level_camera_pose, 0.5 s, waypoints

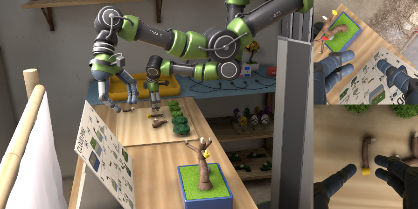R -53 670 1796, 1 100 -3, 28 -3 -96, 28, tips 0 -23 146, 12 22 147, -12 22 146. L -115 368 1029, 37 92 -13, -72 20 -66, 35, tips 0 27 145, 12 -26 147, -12 -26 146. Base. Camera 734, -2 34 94, 100 6 0
R487667699501600497528497404028t500500500i500500500m500500500 L471592507537592487428520434035t500500500i500500500m500500500 B500500500

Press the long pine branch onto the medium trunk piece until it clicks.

R487677699501600498527497404018t500505500i500495500m500495500 Lt500500499m500501500
